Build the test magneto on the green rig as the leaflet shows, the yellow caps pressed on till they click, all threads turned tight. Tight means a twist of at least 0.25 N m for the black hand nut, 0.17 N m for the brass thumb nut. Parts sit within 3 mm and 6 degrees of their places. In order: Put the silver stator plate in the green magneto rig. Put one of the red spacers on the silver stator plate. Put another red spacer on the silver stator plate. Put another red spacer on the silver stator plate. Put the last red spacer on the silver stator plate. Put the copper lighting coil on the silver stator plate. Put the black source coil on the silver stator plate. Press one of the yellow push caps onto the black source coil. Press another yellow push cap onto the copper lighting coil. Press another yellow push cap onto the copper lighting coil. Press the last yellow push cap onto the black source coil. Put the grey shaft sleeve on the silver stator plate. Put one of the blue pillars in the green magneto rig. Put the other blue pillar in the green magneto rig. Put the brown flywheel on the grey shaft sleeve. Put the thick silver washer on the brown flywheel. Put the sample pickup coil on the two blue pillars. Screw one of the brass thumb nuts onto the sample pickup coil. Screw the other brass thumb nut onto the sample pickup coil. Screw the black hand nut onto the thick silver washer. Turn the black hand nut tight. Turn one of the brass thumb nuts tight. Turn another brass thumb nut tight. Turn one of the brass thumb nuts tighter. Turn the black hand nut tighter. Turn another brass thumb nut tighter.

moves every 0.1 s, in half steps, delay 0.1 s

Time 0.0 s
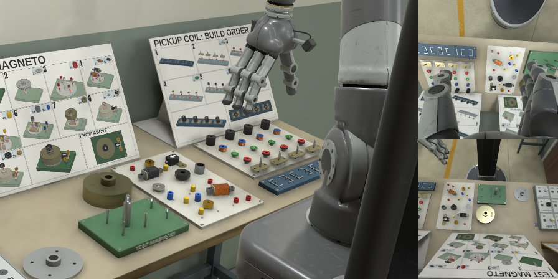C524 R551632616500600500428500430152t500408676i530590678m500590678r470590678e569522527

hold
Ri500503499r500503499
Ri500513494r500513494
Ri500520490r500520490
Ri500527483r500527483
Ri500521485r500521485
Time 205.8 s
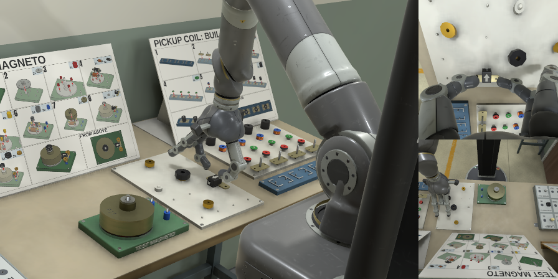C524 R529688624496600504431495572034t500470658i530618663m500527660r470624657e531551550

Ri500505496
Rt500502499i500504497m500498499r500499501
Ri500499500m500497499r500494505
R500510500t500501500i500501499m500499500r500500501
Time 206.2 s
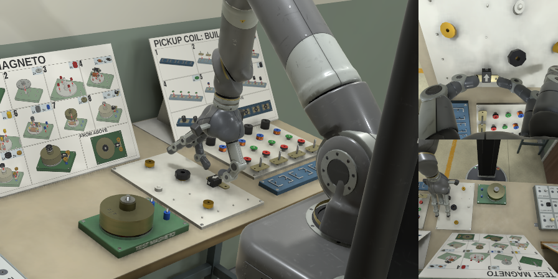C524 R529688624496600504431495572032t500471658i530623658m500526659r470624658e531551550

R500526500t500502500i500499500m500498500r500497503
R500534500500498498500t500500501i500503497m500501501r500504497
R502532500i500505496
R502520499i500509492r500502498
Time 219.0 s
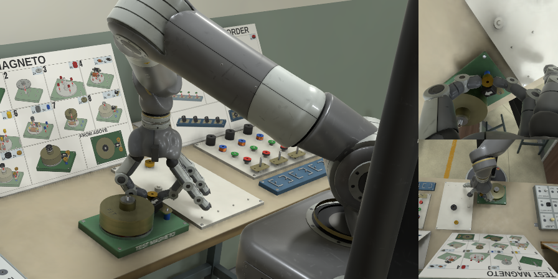C524 R495688584505600501600495507020t500475658i530617663m500519660r470613666e490567500

hold
Ri500499501r500505496
Rt500501500m500499500r500502499
Rt500499500i500500499m500501500r500501500
Rt500497500i500501499m500502500
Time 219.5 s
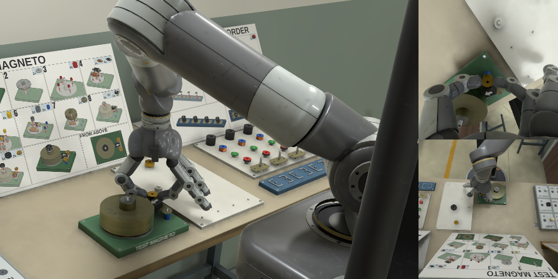C524 R495688584505600501600495507021t500475658i530616664m500519660r470615666e490567500

Rt500496500i500501499m500504500r500499501
Rt500495500m500505500
Rt500498500i500504497m500506500r500505496
Ri500506496m500504500r500508493
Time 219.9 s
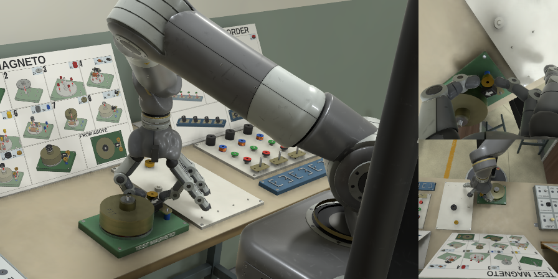C524 R495688584505600501600495507030t500471658i530617662m500525660r470615666e490567500

Ri500506495r500508493
Ri500503497r500507494
R500498500i500501499
R500484500i500505496
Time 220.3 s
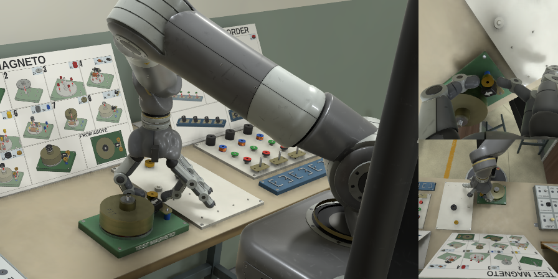C524 R495688584505600501600495507032t500471658i530620661m500527660r470624658e490567500

R501468504i500505496
R500466525500496500500
R495474552500490500500
R492492584498484500500i500501499
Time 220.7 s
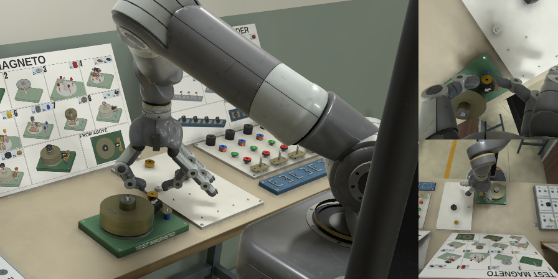C524 R494682590505600501599495510032t500471658i530623658m500527660r470624657e491564503

R492506607498480501500
R493510622500478502500
R492510626502476500500
R490512623502476500500e523556598
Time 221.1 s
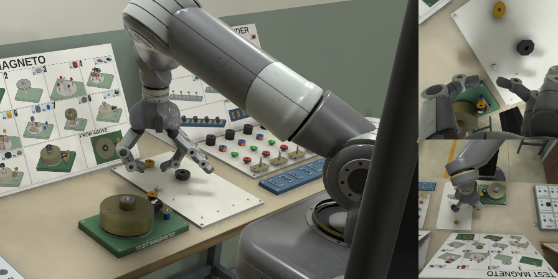C524 R492683615505600500596495527032t500471658i530623658m500527660r470624657e495573525

R490512617501478502500e530558596
R492512601501482502500e533552584
R495512581501486502500e531546565
R496520549501490502500
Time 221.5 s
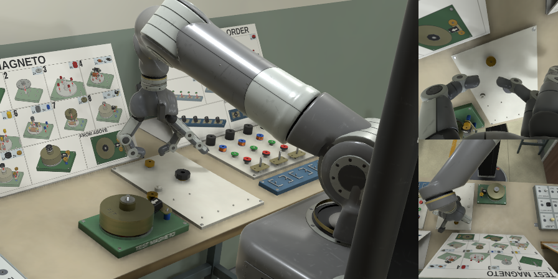C524 R490686637505600501592495540032t500471658i530623658m500527660r470624657e501585544

R496526524
R498518510
hold
hold
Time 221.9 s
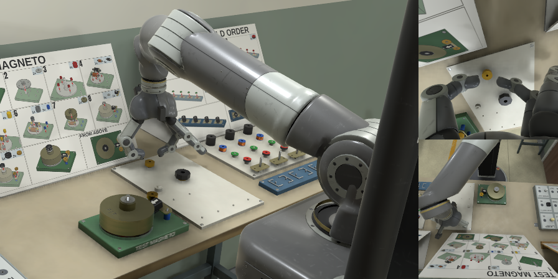C524 R490689641504600501591496542032t500471658i530623658m500527660r470624657e503589547

hold
R499514498502498500500
R499528498
R500532500
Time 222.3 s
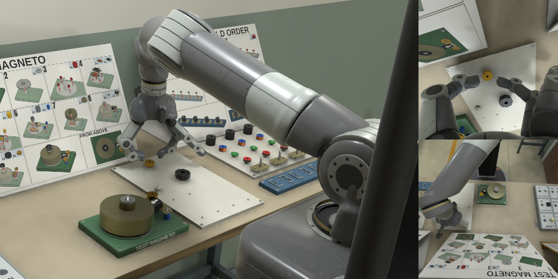C524 R490692640504600502590496543032t500471658i530623658m500527660r470624657e502590547

R500524500
R500514500
hold
hold
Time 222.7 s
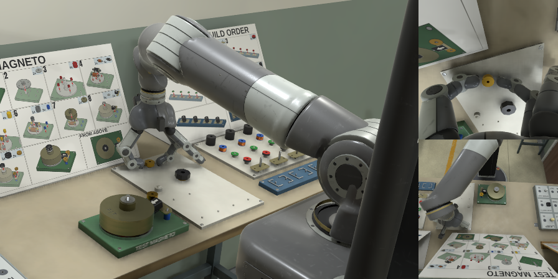C524 R490696640504600502590496542032t500471658i530623658m500527660r470624657e502592548

Rt500504500m500496500
Rt500505500m500495500
Rm500495500
Rt500503500m500495500
Rt500503500m500495500
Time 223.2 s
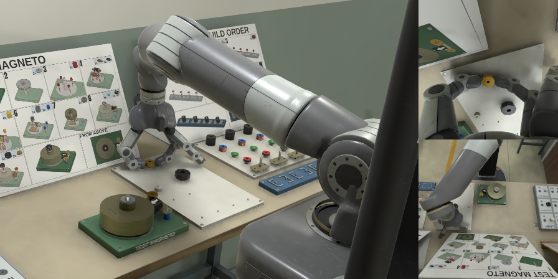C524 R490696640504600502590496542023t500475658i530623658m500522660r470624657e502592548

Rt500503500m500499500
Rt500499499i500500499m500498498r500499501
Ri500499501r500497502
Rt500500499i500498501m500496498r500497503
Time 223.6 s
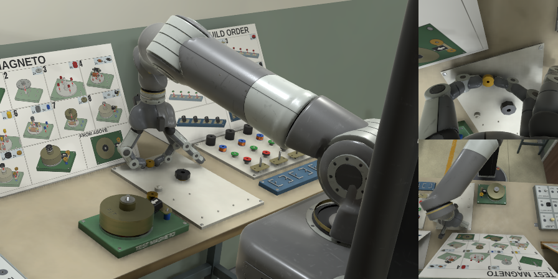C524 R490696640504600502590496542021t500476658i530621660m500520660r470624658e502592548

Rm500497500r500496503
R500498500i500499500m500498500r500495504
R500492500i500496503
R500484498
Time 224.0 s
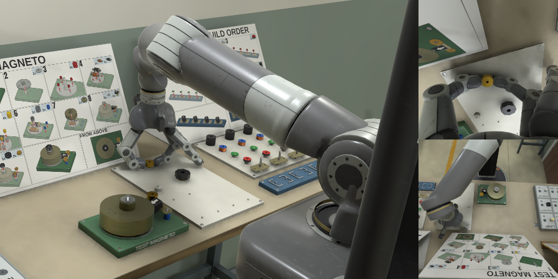C524 R490696640504600502590496542021t500475657i530619661m500519660r470618662e502592548

R501474496500498500500r500498502
R502466492500496500500
R506464475500488500500
R509466455500480500500r500502498
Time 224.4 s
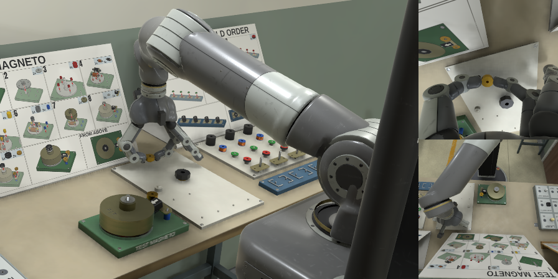C524 R490690639504600502589496545021t500475658i530616664m500519660r470616664e502585544

R512476433500470500500
R516484417500464498500
R518490408499460498500r500498501e491430434
R520490400499456498500e500430434
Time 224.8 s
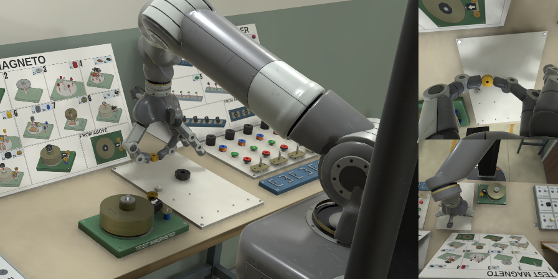C524 R493685623503600504576495565021t500475658i530616664m500519660r470618662e499569531

R521490398499454498500e509428436
R521490398498454500500e519428441
R520490400498456500500
R520490402499456498500
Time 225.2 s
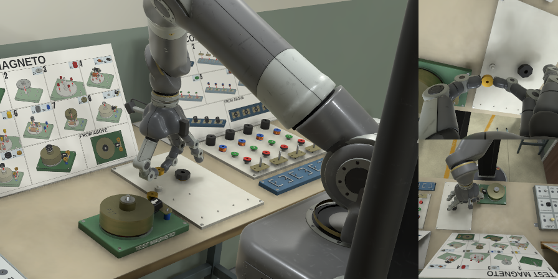C524 R498683601501600505549495587021t500475658i530616664m500519660r470615664e503553517

R519490406499458498500
R517492416499464498500
R515498432499470498500
R511504447498476500500
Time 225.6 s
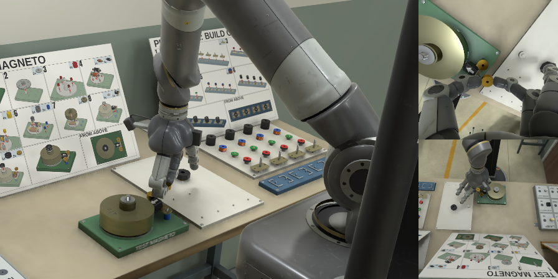C524 R502681582500600505521495598021t500475658i530616664m500519660r470615664e511541508

R506512466498486500500
R504518484498494500500
R501514494
hold
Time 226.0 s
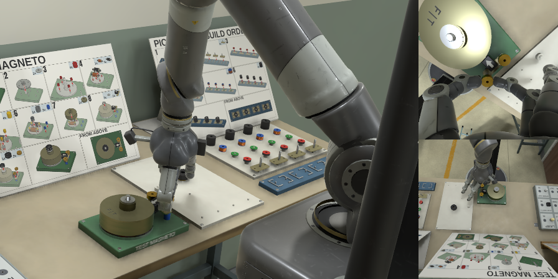C524 R503684575500600505511495599021t500475658i530616664m500519660r470615664e512540508

R500500500
hold
hold
hold
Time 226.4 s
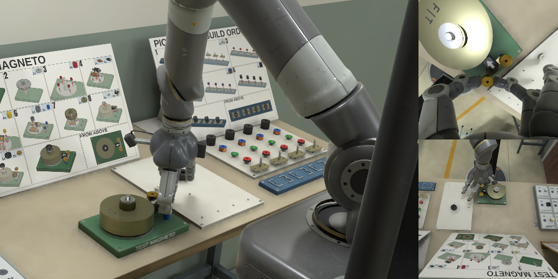C524 R503684575500600505511495599021t500475658i530616664m500519660r470615664e512540508

R500506500
R500514502
R500516502
R500512502
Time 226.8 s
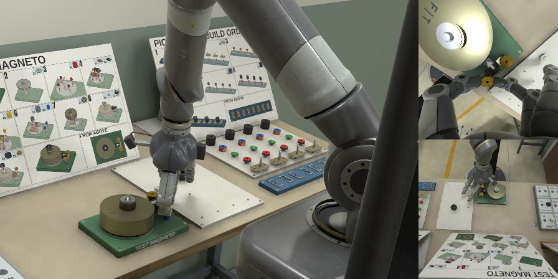C524 R503686575500600504511496599021t500475658i530616664m500519660r470615664e511541510

R502508500
R500506500
hold
hold
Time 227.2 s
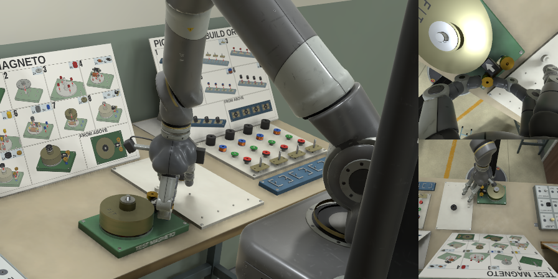C524 R503688576500600505511496599021t500475657i530616664m500519660r470615664e510542511

hold
Rt500501500
Rm500499500
Rt500499500m500501500
Rt500497500m500502500
Rt500496500m500504500
Rt500496500m500504500
Rt500498500
R502500500m500502500
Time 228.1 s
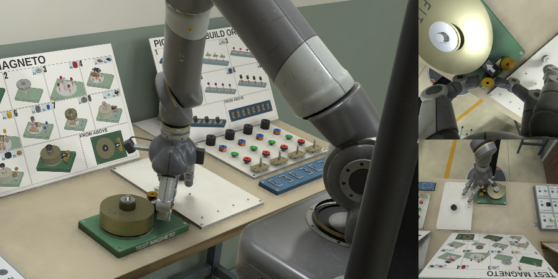C524 R503688575500600505511496599029t500472657i530616664m500523660r470615664e510542510

Ri500503498m500502500r500503498
R500500500i500506496m500502500r500506496
R500498500i500506495r500507495
R500486500i500504496r500505496
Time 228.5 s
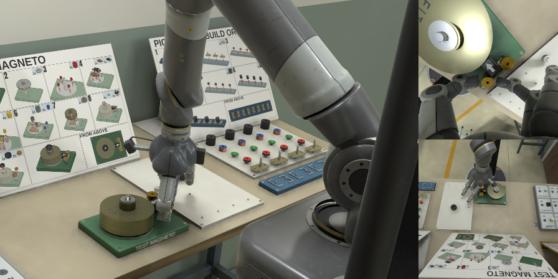C524 R503688576500600505511495599031t500471657i530621660m500526660r470622660e511542511

R500474500i500503497
R500480500r500502498
Ri500502499
R500500500
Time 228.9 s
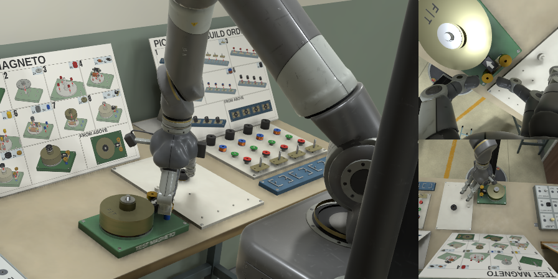C524 R503684576500600505511495599031t500471657i530624657m500526660r470623659e512540509

Rr500503498
R500498500t500496501m500505500
R502486511t500494501m500507500r500502498
R504478526500504500500t500495500r500501499
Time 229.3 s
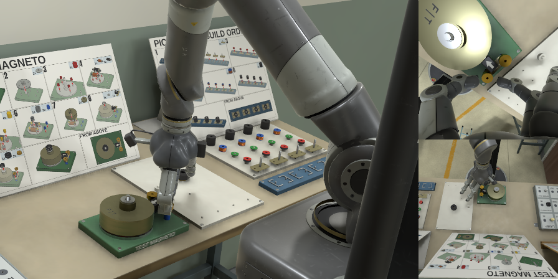C524 R503683576500600505511495599038t500468658i530625657m500530660r470625657e512540509

R508486553500510500500
R511500581500516500500e479534542
R515508609500520500500
R519510626500522500500
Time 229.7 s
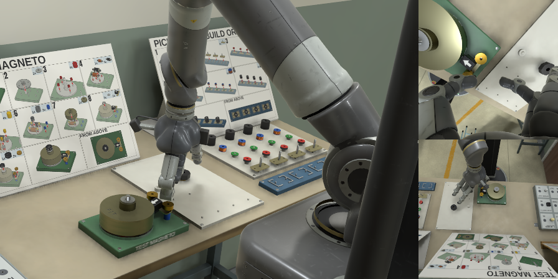C524 R505682593501600504522496597043t500466657i530625657m500533660r470625657e509546517

R521510633502524500500
R518510628502524500500
R516510611502522500500
R513512590502518500500
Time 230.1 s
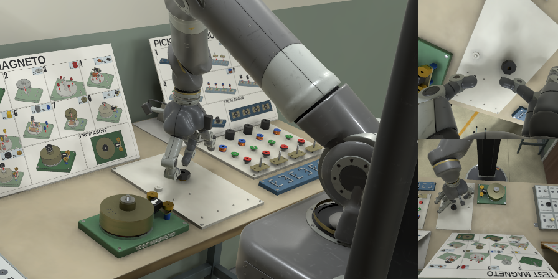C524 R509684620502600504539496592044t500466658i530625657m500533660r470625657e508560535

R509520558504510501500
R503526530504504501500
R500516510
R500504502
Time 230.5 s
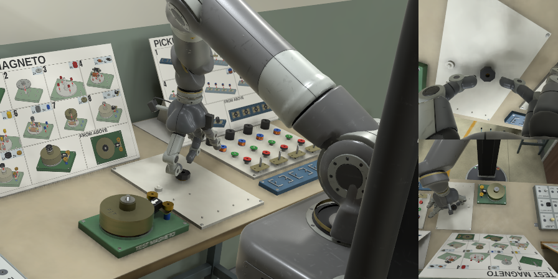C524 R511689629502600504544495590044t500466658i530625657m500533660r470625657e508567542

hold
hold
R500516500500502500500
R500532498
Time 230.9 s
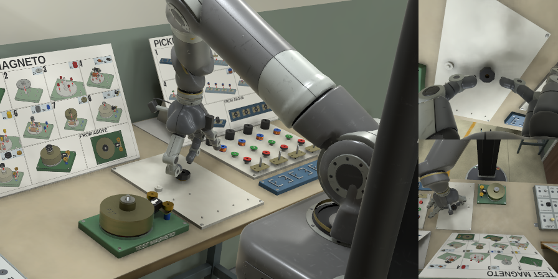C524 R511690629502600505544495589044t500466658i530625657m500533660r470625657e508568542

R500534498
R500524500
R502512500
hold
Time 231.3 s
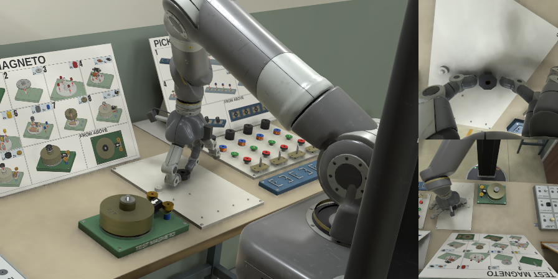C524 R511695629502600505545495589044t500466658i530625657m500533660r470625657e508571544

hold
hold
Rt500506501m500496500
Rt500507500m500495500
Rt500506500m500495500
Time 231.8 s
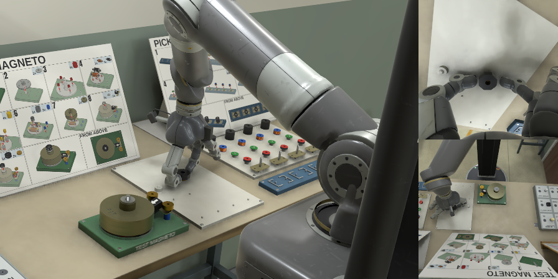C524 R511696628502600505545495589039t500468658i530625657m500531660r470625657e508570544

Rt500504500m500495500
Rt500499500m500495500
Ri500499501m500498499r500498502
Rt500499499i500496503m500498498r500493506
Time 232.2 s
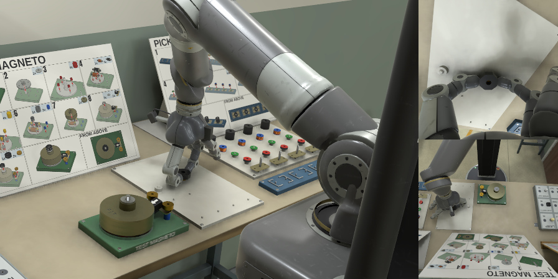C524 R511695628502600505545495589033t500471658i530625657m500527661r470625657e508570544

Rt500502499i500495505m500497499r500493506
Ri500494505r500492506
R500492500i500493506r500493505
R498484500r500494504
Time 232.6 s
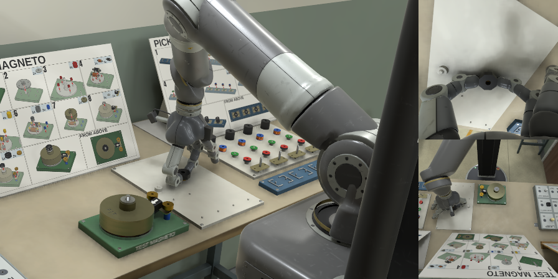C524 R511695628502600505545495589032t500471658i530618663m500526660r470615665e508570543

R497476495t500502499i500498502r500496503e495490486
R493472486i500501499m500497499
R484470465
R478472447
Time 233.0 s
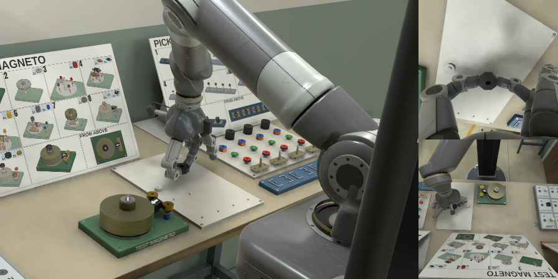C524 R509689625502600505545495589032t500471658i530614666m500526660r470611667e507566539

R470472429
R465472417
R460472412
R460472410
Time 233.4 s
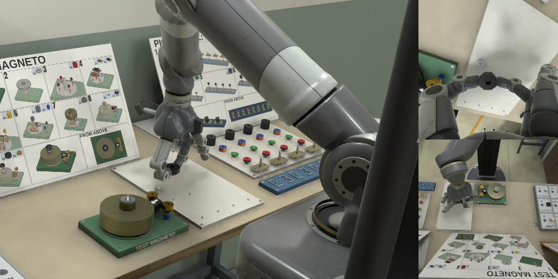C524 R501683608502600505545494589032t500471657i530613666m500526660r470611667e504556524

R460472410
R460470410e495468420
R460470410e497472419
R460472410
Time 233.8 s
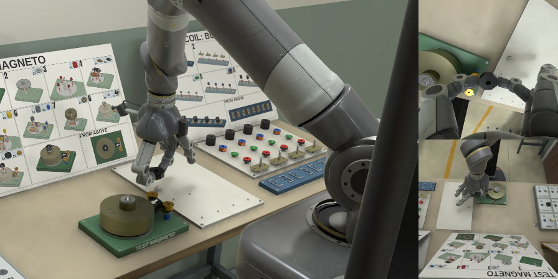C524 R493677588502600506545494589032t500471657i530613667m500526660r470611667e504548506

R461472414
R462474419
R468480428
R475488442
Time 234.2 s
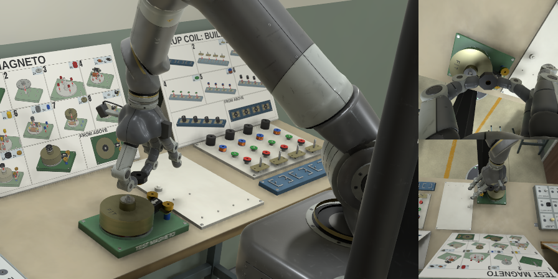C524 R485671570502600506545494589032t500471657i530613667m500526660r470611667e506542491

R484504463
R492516482
R497514495
R498504500
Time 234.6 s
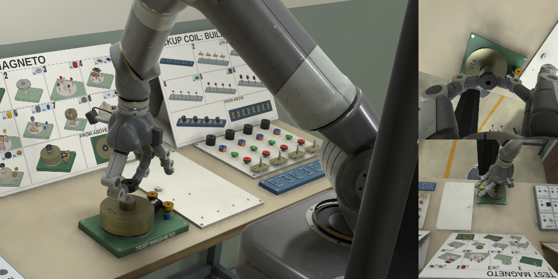C524 R483673565503600505545494589032t500471657i530613667m500526660r470611667e506542488

hold
hold
R500508500
R500514498
